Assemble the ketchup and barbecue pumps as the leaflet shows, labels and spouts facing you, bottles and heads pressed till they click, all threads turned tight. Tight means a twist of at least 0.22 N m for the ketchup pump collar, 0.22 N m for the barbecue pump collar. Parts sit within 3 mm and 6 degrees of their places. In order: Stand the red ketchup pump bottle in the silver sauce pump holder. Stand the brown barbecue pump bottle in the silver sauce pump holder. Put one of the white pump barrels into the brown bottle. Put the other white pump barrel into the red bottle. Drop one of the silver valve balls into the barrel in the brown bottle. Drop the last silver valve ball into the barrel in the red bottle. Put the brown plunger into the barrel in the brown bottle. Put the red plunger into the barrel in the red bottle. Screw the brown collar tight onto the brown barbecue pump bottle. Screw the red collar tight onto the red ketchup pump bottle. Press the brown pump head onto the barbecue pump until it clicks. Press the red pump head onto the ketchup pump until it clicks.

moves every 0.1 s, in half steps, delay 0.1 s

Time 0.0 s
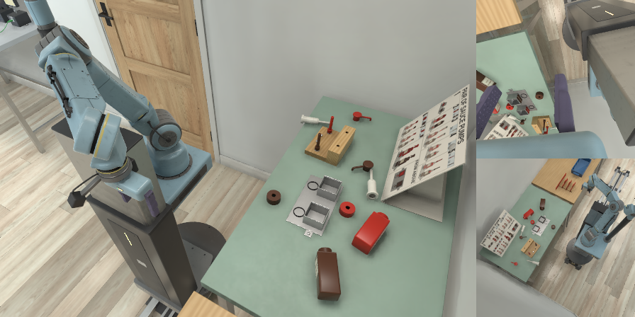C546 R431648359499600500413500550072e391592430

hold
B500500498
B500500492
B501500483
B501500474
B502500466
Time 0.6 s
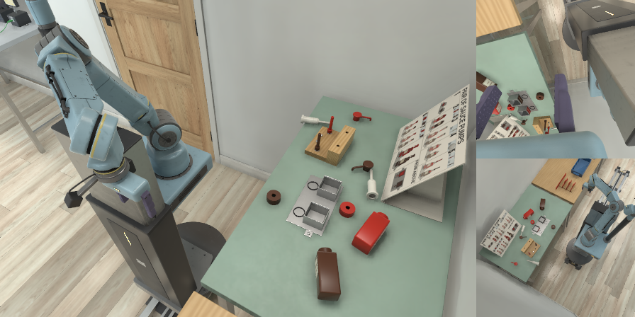C546 R428648359499600500415500553072e390592431

B502500459
B502500452
B502500445
B503501439
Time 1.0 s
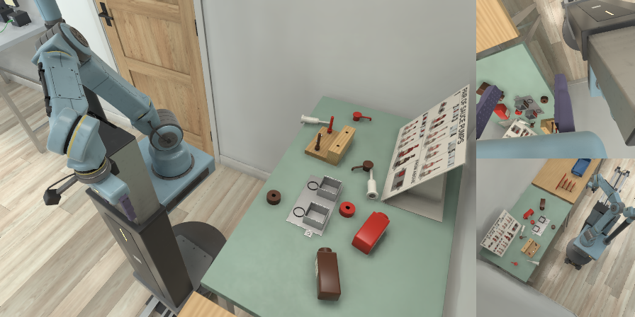C546 R418648359499600500422500562072e389592435

B504501433
B504500429
B503501424
B503502422
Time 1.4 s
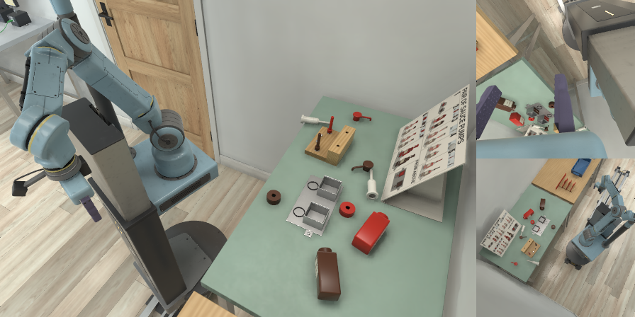C546 R399648363499600500438500578072e387592444

B504502420
B504502419
B504502419
B504502419
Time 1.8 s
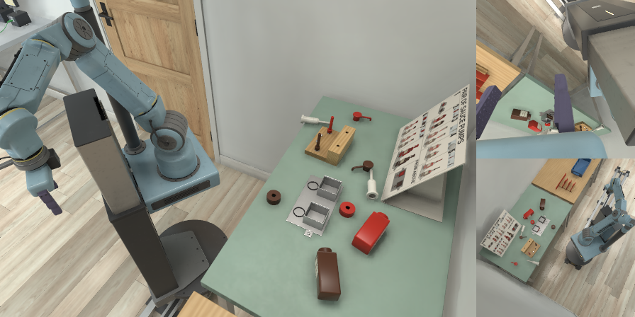C546 R381648371499600500456500590072e387592452

B503502420
B503503422
B503503425
B502503430
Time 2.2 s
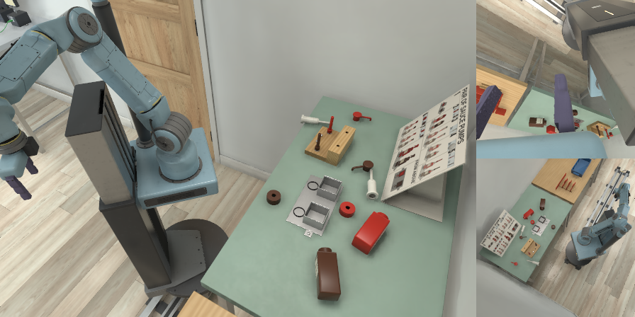C546 R363648384500600500479500598072e388592461

B502502433
B502502440
B501502446
B501502452
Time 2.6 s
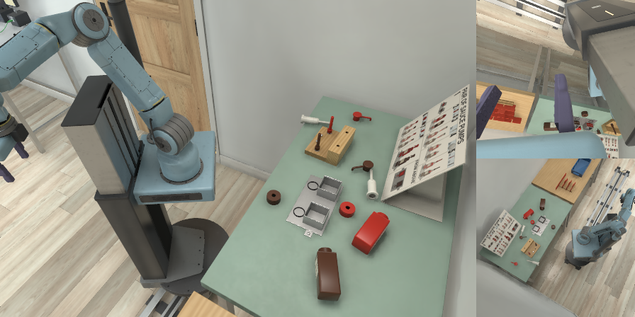C546 R351648398499600500499500600072e391592469

B501502459
B501501467
B500501476
B500501484
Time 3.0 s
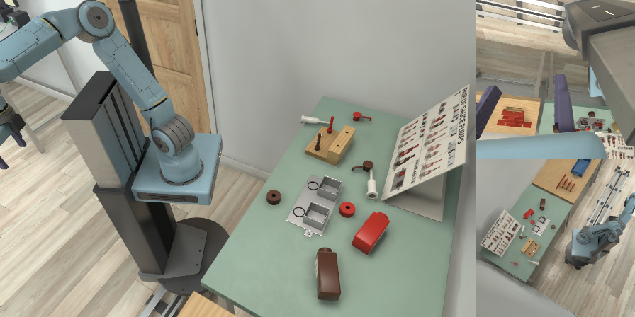C546 R344648409500600500513500599072e394592474

B501500492
hold
hold
hold
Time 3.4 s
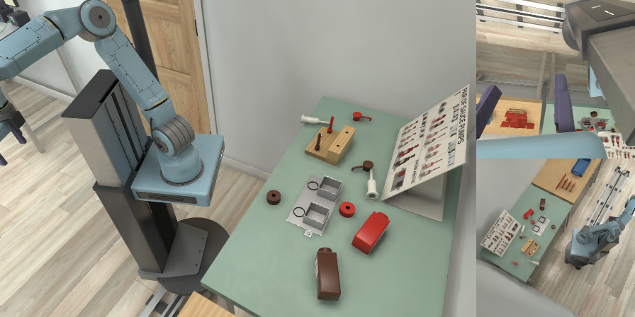C546 R343648411499600500515500599072e394592474

hold
hold
hold
hold
Re513492490
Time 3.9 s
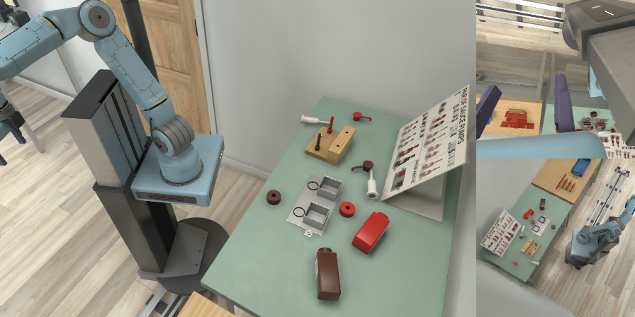C546 R343648411499600500515500599072e394592474

Re521486480
Re524486477
R518500498500504500500
R553498495500512500500e560474483
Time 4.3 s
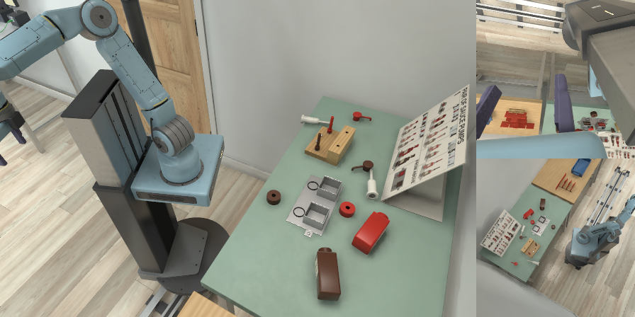C546 R343648411500600501515500599072e398589471

R578498492500516500500e580470482
R586500489501518498500e567480499
R583502492501520498500e545492518
R579500495501518498500e528498533
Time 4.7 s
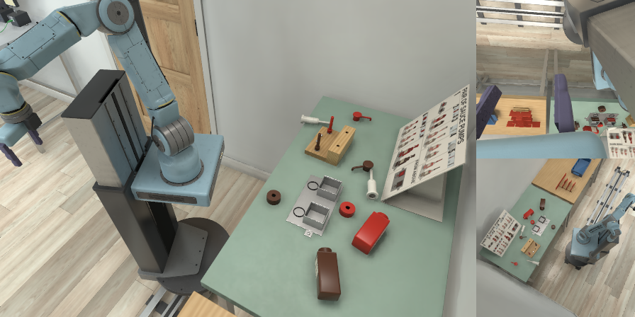C546 R358648409500600501526499597072e412584468

R586498493501518498500e522502537
R598500491501522498500e520504538
R610500489501524498500
R612498488501524498500e526502527
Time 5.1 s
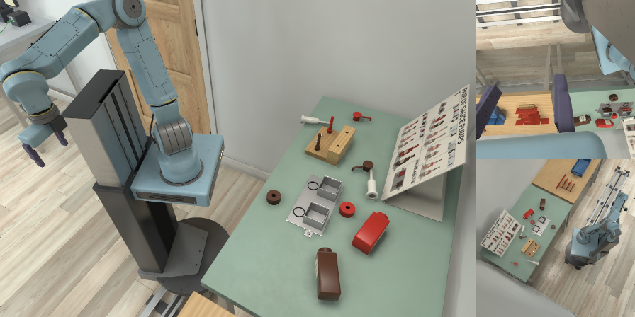C546 R380648407501600501542499591072e419585478

R608498489501524496500e537498515
R606500488501524496500e542498508
R601500488499522497500e531500510
R596500491499520497500
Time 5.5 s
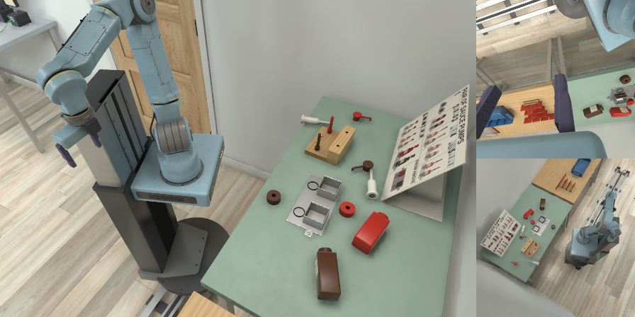C546 R403648404502600501558498582072e426585481

R588500490501520498500
R584500490501518498500
R581500491500518496500
R580500493500518496500
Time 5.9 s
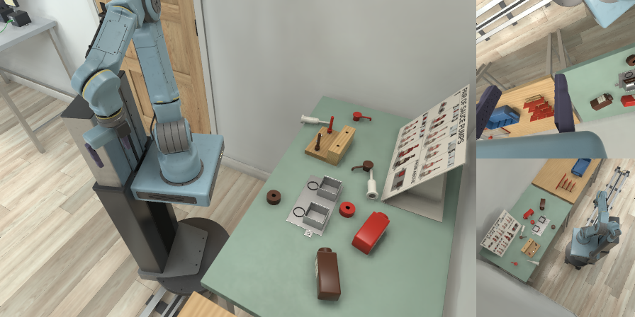C546 R420648402503600501568498574072e427585482

R576498491501516498500
R576498491501516498500
R578500492499518497500
R578500492499518497500
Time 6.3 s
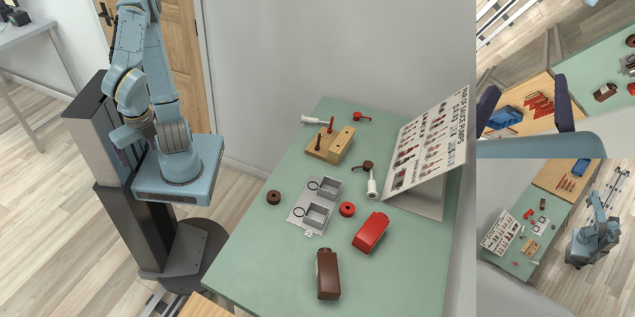C546 R440648400505600500578496563072e429584480

R579500490501516498500
R584500488501518498500
R588500490501520498500
R596500491499520497500
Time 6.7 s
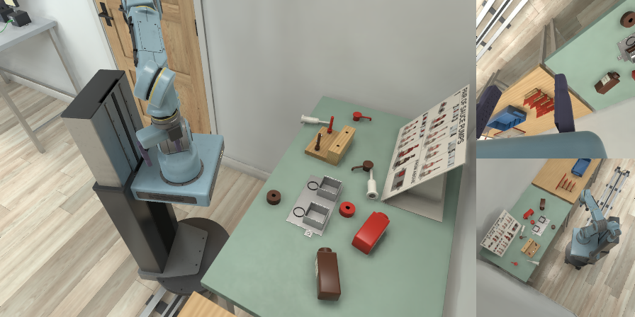C546 R455648398505600499585496553072e431583476

R603500489499522497500
R612500488499524497500
R622500486499526497500
R628502486501530498500
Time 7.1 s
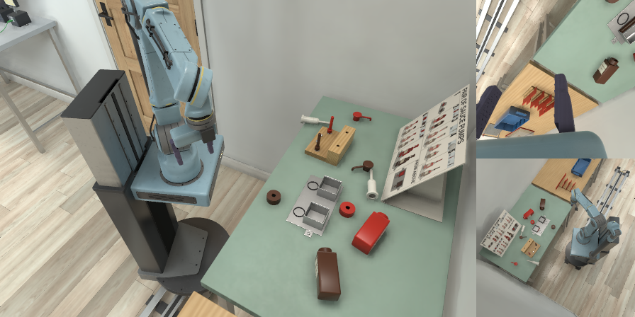C546 R481648396506600498593495536072e437581463

R628502486499530497500
R628510486499528497500
R626520485499528497500
R618532484499530497500
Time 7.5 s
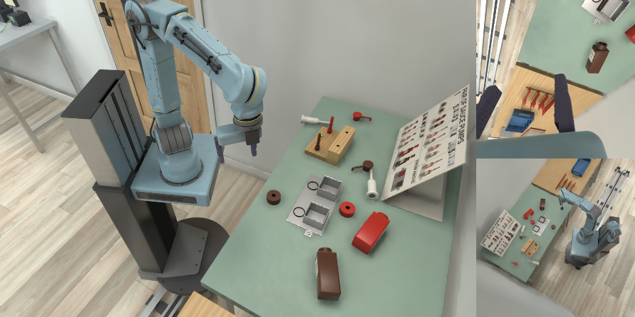C546 R509649393506600496599494515072e446581443

R613542486499528497500
R611556486499528497500e572532415
R607568484496528499500e578538421
R605576485496530499500
